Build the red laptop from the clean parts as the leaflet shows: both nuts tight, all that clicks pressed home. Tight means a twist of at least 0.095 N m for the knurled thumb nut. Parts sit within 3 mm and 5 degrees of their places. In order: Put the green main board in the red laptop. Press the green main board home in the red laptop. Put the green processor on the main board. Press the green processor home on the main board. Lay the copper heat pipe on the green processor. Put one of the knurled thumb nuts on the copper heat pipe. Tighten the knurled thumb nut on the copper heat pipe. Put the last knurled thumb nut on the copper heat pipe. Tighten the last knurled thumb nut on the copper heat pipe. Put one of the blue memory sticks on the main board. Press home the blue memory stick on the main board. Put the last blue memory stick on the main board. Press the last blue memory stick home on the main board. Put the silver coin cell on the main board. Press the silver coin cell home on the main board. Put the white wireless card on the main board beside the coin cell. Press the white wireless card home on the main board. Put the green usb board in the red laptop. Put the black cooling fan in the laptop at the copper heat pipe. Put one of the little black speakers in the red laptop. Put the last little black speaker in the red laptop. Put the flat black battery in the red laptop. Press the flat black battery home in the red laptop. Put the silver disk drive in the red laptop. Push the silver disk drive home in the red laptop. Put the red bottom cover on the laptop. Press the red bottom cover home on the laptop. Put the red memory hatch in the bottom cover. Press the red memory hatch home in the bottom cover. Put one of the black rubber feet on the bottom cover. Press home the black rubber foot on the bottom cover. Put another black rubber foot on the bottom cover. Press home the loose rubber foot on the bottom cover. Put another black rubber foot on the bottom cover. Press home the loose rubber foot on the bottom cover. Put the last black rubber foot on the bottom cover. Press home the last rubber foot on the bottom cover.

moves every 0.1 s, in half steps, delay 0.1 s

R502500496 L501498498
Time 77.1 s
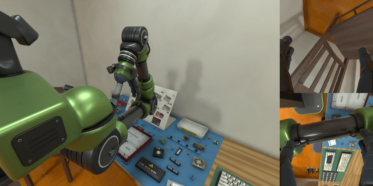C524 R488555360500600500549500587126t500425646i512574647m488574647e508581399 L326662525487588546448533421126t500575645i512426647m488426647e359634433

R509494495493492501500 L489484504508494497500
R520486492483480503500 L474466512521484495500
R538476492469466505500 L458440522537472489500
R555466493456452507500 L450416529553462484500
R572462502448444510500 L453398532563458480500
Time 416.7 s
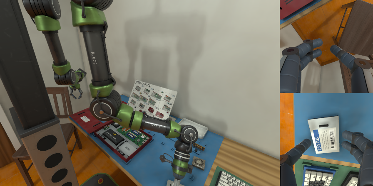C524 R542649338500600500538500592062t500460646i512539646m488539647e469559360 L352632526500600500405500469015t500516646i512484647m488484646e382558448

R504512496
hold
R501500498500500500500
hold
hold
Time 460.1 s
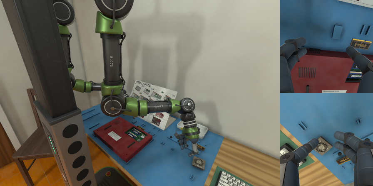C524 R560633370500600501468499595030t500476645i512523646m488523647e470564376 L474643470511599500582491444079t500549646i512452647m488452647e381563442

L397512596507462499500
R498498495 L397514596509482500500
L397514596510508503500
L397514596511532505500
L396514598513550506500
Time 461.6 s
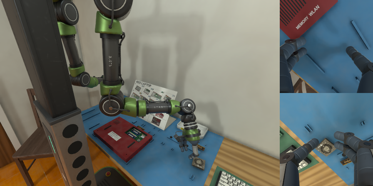C524 R560633369500600500469500595030t500476645i512523646m488523647e470564376 L436648529507599511489512401080t500549646i512452647m488452647e401564462

L558484564497584514500
L559482565493582514500
L561486566491576513500
L558494562488568512500
L542508545489546508500
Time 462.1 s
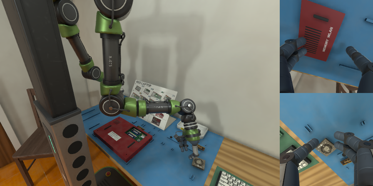C524 R560633368500600500469500595030t500476645i512523646m488523647e470564376 L447647541502600504442505418080t500549646i512452647m488452647e416557483

L523518525490526506500
L508516506
hold
hold
hold
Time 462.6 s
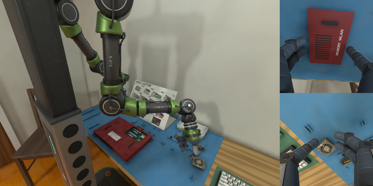C524 R560633368500600500469500595030t500476645i512523646m488523647e469564376 L450649544500600500433500426080t500549646i512452647m488452647e422552492

hold
hold
hold
hold
R501500498
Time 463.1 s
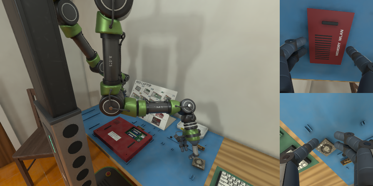C524 R560633368500600500469500595030t500476645i512523646m488523647e469564376 L450649544500600500433500425080t500549646i512452647m488452647e422552492

hold
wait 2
L496508498
L497514496501498498500
L497520496
L497520496
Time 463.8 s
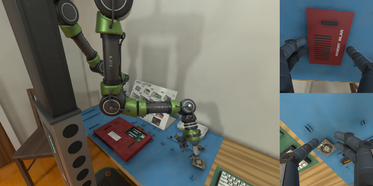C524 R560633368500600500469500595030t500476645i512523646m488523647e470564376 L449651543500600500434500425080t500549646i512452647m488452647e422551493

L496516498
L498512499
hold
hold
hold
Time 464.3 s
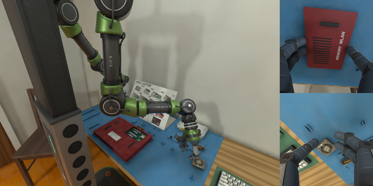C524 R560633368500600500469500595030t500476645i512523646m488523647e470564376 L449654543500600500434500425080t500550646i512452647m488452647e424550495

hold
Lt500496500i500504500m500504500
hold
Lt500496500m500500499
Lt500495500i500499500m500499500
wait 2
Lt500495500
hold
Lt500495500
Lt500497500i500502500m500502500
Lt500494500i500504500m500505500
hold
Lt500494500i500505500m500505500
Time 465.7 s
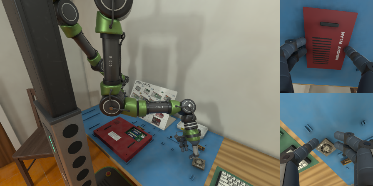C524 R560633368500600500469500595030t500476645i512523646m488523647e470564376 L449653543500600500434500425074t500544645i512453647m488454647e424549495

Lt500493500i500506500m500506500
Lt500492500i500507500m500507500
Lt500491499i500507499
Lt500490499m500507500
Lt500490499i500506500
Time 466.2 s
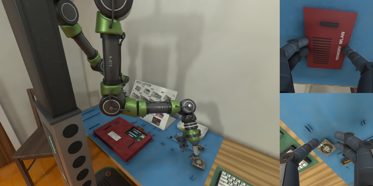C524 R560633368500600500469500595030t500476645i512523646m488523647e470564376 L449653543501600500434501425067t500542645i512458646m488457647e424550495

Lt500489499i500507500m500507500
L498494499
L496482498500498500500
L481468493504492497500
L460458482507484495500
L424468465512470490500
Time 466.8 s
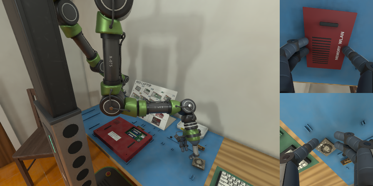C524 R561633369500600500469500595030t500476645i512523646m488523647e470564376 L447650543502600502437502422067t500541645i512457647m488457647e419554488

L399482448514460489500
L394494425513454487500
L412498407512456486500
L457498392509468487500
L505494382505482489500
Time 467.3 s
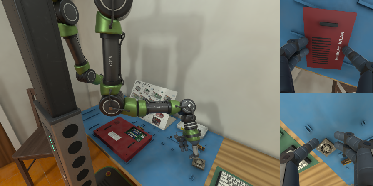C524 R560633368500600500469500595030t500476645i512523646m488523647e470564376 L431648531508599511460513410067t500541645i512457647m488457647e401564461

L544490379
L562486379500502496500
L569484382499506497500
L571482383497510496500
L571482383496512498500
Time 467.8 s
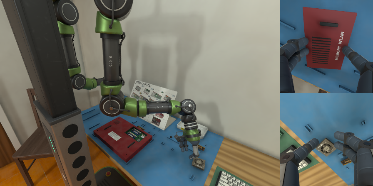C524 R560633368500600500469500595030t500476645i512523646m488523647e470564376 L442645504511598513462517409067t500541645i512457647m488457647e393565445

L572482382494514499500
L572484382495516502500
L575488381494518504500
L575490381493518505500
L575494381492518507500
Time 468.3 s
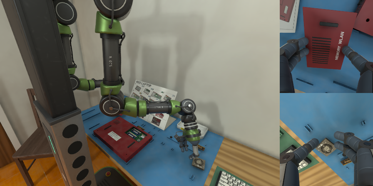C524 R560633368500600500469500595030t500476645i512523646m488523647e470564376 L455642483511599510454514412067t500541645i512457647m488457647e389564445

L575496381492518507500
L575498381492518507500
L573500380492516507500
L575502381493516510500
L575504381494514508500
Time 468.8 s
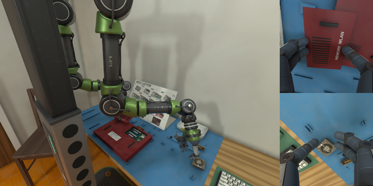C524 R560633368500600500469500595030t500476645i512523646m488523647e470564376 L470642459506600504443507418067t500541645i512457647m488457647e397565451

L575504381494512508500
L577506380495510506500
L576506382496508504500
L569506391496508503500
L560504405497508501500
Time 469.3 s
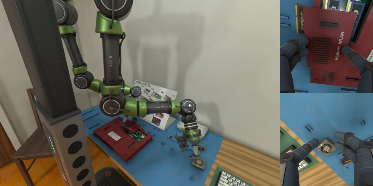C524 R561633368500600500469500595030t500476645i512523646m488523647e470564376 L487643433500600501437501423067t500541645i512457647m488457647e415563450

L544502428497508501500
L528500452
L514500476
hold
hold
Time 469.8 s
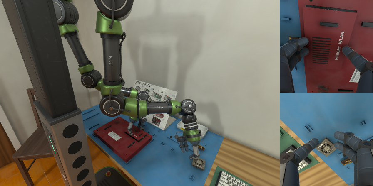C524 R561633368500600500469500595030t500476645i512523646m488523647e470564376 L493644423499600500434500425067t500541645i512457647m488457647e424561447

L498498499
hold
hold
L496502498502500496500
L495504497
L495506497502500496500
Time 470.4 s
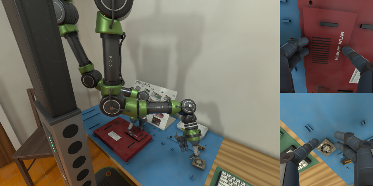C524 R561633368500600500469500595030t500476645i512523646m488523647e470564376 L493644423500600501434501425067t500541645i512457647m488457647e423561447

L495506497
L496506498
hold
L498504499
hold
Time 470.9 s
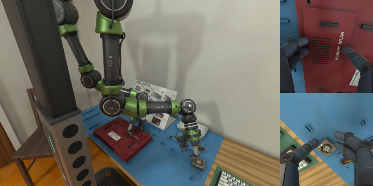C524 R561633368500600500469500595030t500476645i512523646m488523647e470564376 L493645422501600501434502425067t500541645i512457647m488457647e423561447

L497502501
hold
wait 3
L498496499
hold
hold
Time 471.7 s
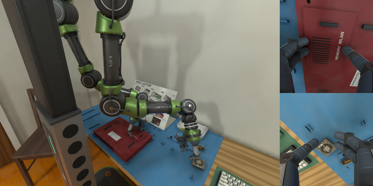C524 R561633368500600500469500595030t500476645i512523646m488523647e470564376 L493646422501600501434502425067t500541645i512457647m488457647e423561447

hold
hold
hold
L497500501
hold
L497502501502500501500
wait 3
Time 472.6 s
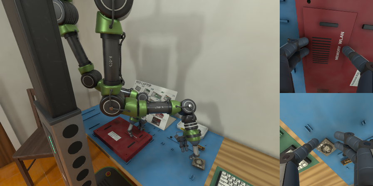C524 R561633368500600500469500595030t500476645i512523646m488523647e470564376 L493646422501600502434502425067t500541645i512457647m488457647e424561447

L498496499
L498494499
hold
L496498500
L496500500
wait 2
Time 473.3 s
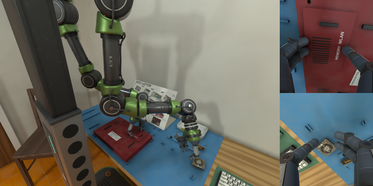C524 R561633368500600500469500595030t500476645i512523646m488523647e470564376 L493646422501600502434502425067t500541645i512457647m488457647e423561447

L498502499
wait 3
Lm500508499
Lt500493499i500505499m500505499
Lt500501500i500501500m500501500
Lt500505500i500498500m500498500
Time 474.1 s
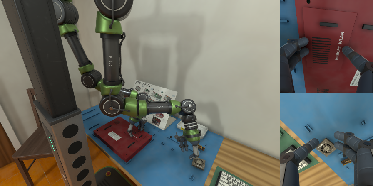C524 R561633368500600500469500595030t500476645i512523646m488523647e470564376 L493646422501600502434502425067t500542645i512457647m488457647e424561447

Lt500506500
hold
Lt500502500
Li500499500
L496498500
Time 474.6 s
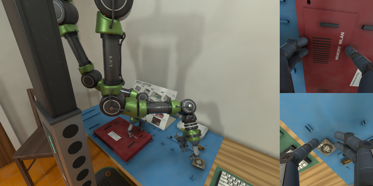C524 R561633368500600500469500595030t500476645i512523646m488523647e470564376 L493646422501600502434502425074t500547645i512455647m488455647e424561447

L496496500497500501500
L496492500t500496500i500504500m500504500
L497492501t500495500i500505500m500505500
Lt500495500
L497496501498500499500t500495500i500505500m500505500
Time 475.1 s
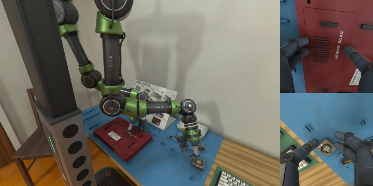C524 R561633368500600500469500595030t500476645i512523646m488523647e470564376 L493645422500600501434501425065t500542645i512459647m488460647e424561447

Lt500495500i500505500m500505500
Li500503500m500503500
Lt500485497i500511498m500511498
Lt500494499i500504499m500504499
L498500499t500502500i500499500m500499500
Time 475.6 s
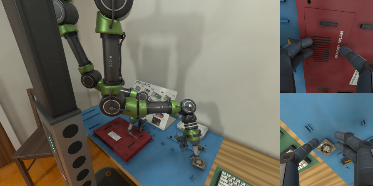C524 R561633368500600500469500595030t500476645i512523646m488523647e470564376 L493645422501600500434500425045t500530644i512468646m488468646e423561447

L498504499i500496501
L496510498t500505501
L496514500
L496518500
L497520501
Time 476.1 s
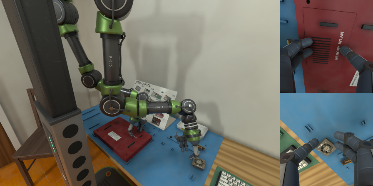C524 R560633368500600500469500595030t500476645i512523646m488523647e470564376 L493646422501600500434500425055t500537645i512465646m488464646e424561447

L496524500
L496524500
L496520500t500502501i500497501m500497501
L496510500t500503501
L496496500i500496501m500496501
L497482501t500504501
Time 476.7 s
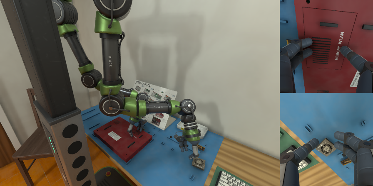C524 R560633368500600500469500595030t500476645i512523646m488523647e470564376 L493646422501600500434500425056t500537645i512464646m488464646e424561447

L497470501t500504501i500495501m500496501
L497470501t500501500i500499500m500499500
Lt500499500i500501500m500501500
hold
hold
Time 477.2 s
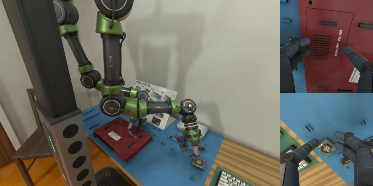C524 R560633368500600500469500595030t500476645i512523646m488523647e470564376 L493642423501600500434500425061t500540646i512461647m488461647e422561447

hold
hold
Rt500493502i500507502m500507502
Rt500476504i500523504m500524504
Rt500463503i500538502m500536502
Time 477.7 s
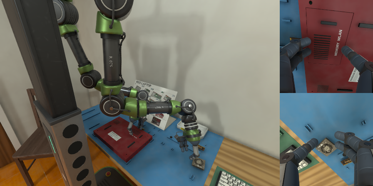C524 R561633368500600500469500595058t500462649i512537650m488537650e470564376 L493642423501600500434500425061t500540646i512461647m488462647e422561447

Rt500459498i500538499m500542498
Rt500471496i500530496m500530496
Rt500484496
hold
hold
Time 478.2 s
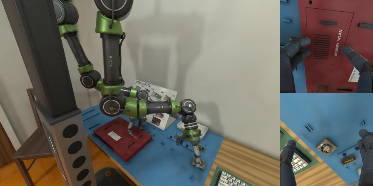C524 R561633368500600500469500595126t500426646i512573647m488573647e470564376 L493642423501600500434500425061t500540646i512461647m488462647e422561447

R495502520t500504500i500497500m500497500 L481498515
R490508542500498500500t500512500i500489500m500489500 L462496532500494500500
R488516574498488499500t500512500i500489500 L435494559499480502500
R483522598496478498500t500511499i500490499m500490499 L416492579497462501500
R481526615495468497500t500511499i500490499m500491499 L402492594496448503500
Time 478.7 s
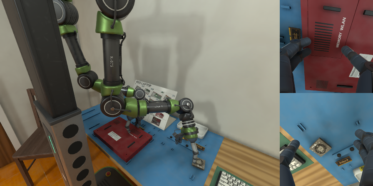C524 R559635378500600499464501593106t500438646i512561647m488561647e470564375 L485642430500600499441500419061t500540646i512461647m488462647e412564450

R478528625496462496500t500512500i500489500m500490500 L397492601496440503500
R481528629497458496500t500513500i500488500m500489500 L396492603496436504500
R480530631497456496500t500513496i500488498m500488500 L396492603495432506500
R481534629497456496500t500512491i500488494m500489496 L396492603494430508500
R481538624497458496500t500513485i500487488m500489491 L398492603494428508500
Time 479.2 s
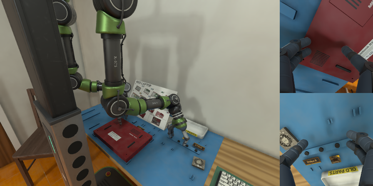C524 R555642407504600495437506577064t500460639i512540643m488542645e474565374 L462640454498600494488493401061t500540646i512461647m488462647e388564448

R483548607497464496500t500512488i500488486m500487485 L397494605496428509500
R485556584499472497500t500511493i500489490m500489488 L397494605496426512500
R490554551t500510497i500490495m500490492 L398494603496424512500
R495544524t500511499i500491498m500490497 L398492603498424513500
R498526508t500506499i500489499m500489499 L399492602500424513500
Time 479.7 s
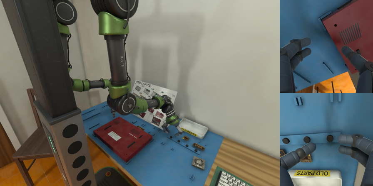C524 R553652420506600494426508567033t500476630i512525631m488527631e481565378 L443639473496599488535490407061t500539646i512462647m488462647e383562435

Rt500505500i500495500m500495500 L399492600500424513500
Rt500504500i500495500m500495500 L399494597502424514500
Rt500502500i500499500m500499500 L397492596505424513500
Rt500508496i500494498m500493498 L396492594508424511500
Rt500503499i500498500m500498500 L395490591511424510500
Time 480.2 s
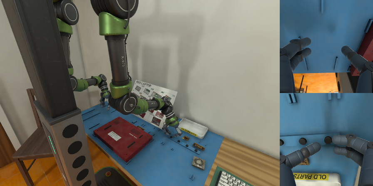C524 R553653421506600495426508567018t500483629i512518630m488519630e481565379 L423637493495599486579495438061t500539646i512462647m488462647e392562430

Rt500508496i500494498m500494498 L394490588513424509500
Rt500497502i500501501m500500501 L392488587514424507500
L390488588515424505500
L386488591516424503500
L383488592515426501500
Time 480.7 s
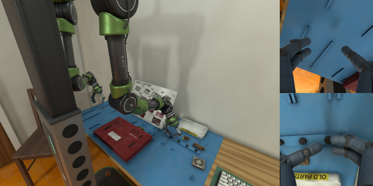C524 R553653421506600495426508567016t500483629i512516630m488516630e481565379 L399635513498600494600501493061t500539646i512462647m488462647e400563433

Rm500501500 L383488592515430501500
L390488588511438501500
L401490583509450500500
L423492565506468501500
L447494545
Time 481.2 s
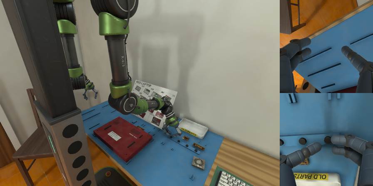C524 R553653421506600495426508567017t500482629i512517630m488517630e481565379 L381633528500600499596500528061t500539646i512462647m488462647e399565446

R499500497 L470496525
L486496511502498501500
hold
hold
hold
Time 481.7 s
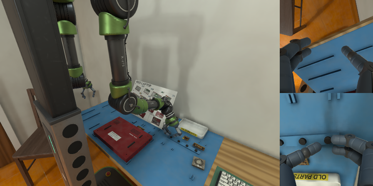C524 R553653421506600495426508567017t500482629i512517630m488517630e481565379 L377632531500600500595500531061t500539646i512462647m488462647e398565449

L499500497
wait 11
R500502500
R499506502500498500500
R499512502
R498516499
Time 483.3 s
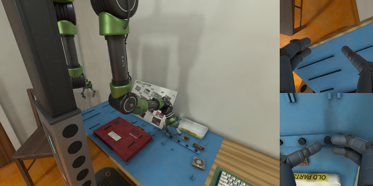C524 R553655421506600495425508566017t500482629i512517630m488517630e482565379 L377633531499600500595500531061t500539646i512462647m488462647e398565449

R498516499
R498514499
L500500496
hold
hold
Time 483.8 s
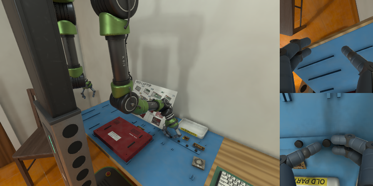C524 R553657421506600495425508566017t500482629i512517630m488517630e482565380 L377633531499600500595500531061t500539646i512462647m488462647e398565449

hold
Rt500505500i500495500m500495500
L500498500
Rt500505500i500495500m500495500
Rt500505500i500495500m500495500
Rt500505500i500495500m500495500
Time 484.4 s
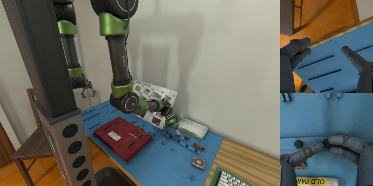C524 R553657421506600495425508566005t500489629i512511631m488511631e482565380 L377633531499600500595500531061t500539646i512462647m488462647e398565449

Rt500500501i500499500m500495500
R499500497t500499500i500500499m500495500
Rt500501499i500498499m500499499
Rt500504498i500497499m500499499
Rt500505498i500496499
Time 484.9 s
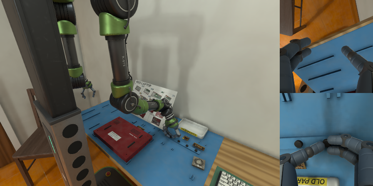C524 R553657421506600495425508566002t500490629i512510631m488508631e482565380 L377633531499600500595500531061t500539646i512462647m488462647e398565449

Rm500498499
Rm500497498
Ri500496498
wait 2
R499494497
R499486497
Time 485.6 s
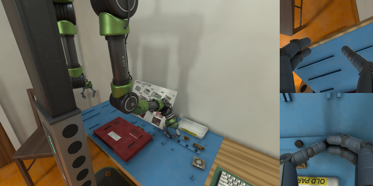C524 R553657421506600495425508566002t500490629i512510631m488509631e482565380 L377633531499600500595500531061t500539646i512462647m488462647e398565449

R499476497
R498466499i500498499m500498499
R484454505500494500500
R463444515500488500500
R435450528500482500500
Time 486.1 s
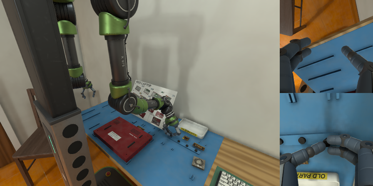C524 R551649422506600495424508564002t500490629i512509631m488509631e479565377 L377633531499600500595500531061t500539646i512462647m488462647e398565449

R412464539500478500500
R396480547499476502500i500497498
R390492551499474502500t500504498m500497499
R388498552499474502500
R386500551502472501500m500497498
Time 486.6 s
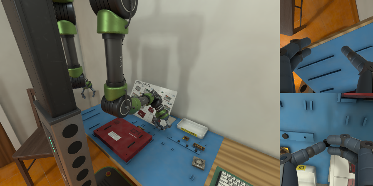C524 R534645431507600495415509552002t500490629i512509631m488509631e476564369 L377633531499600500595500531061t500539646i512462647m488462647e398565449

R386500551502472501500
R386500551502470501500
R386500551501470503500
R386500551501470503500
R387500553501470503500
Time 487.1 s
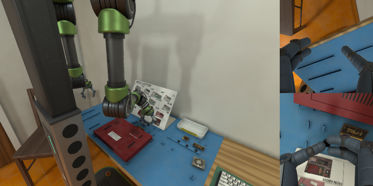C524 R508645442508600497406509532002t500490630i512509631m488508631e479564367 L377633531499600500595500531061t500539646i512462647m488462647e398565449

R387500553501470503500
R385500552501470503500
R386500551501472503500
R385500552502472501500
R386500551500472500500
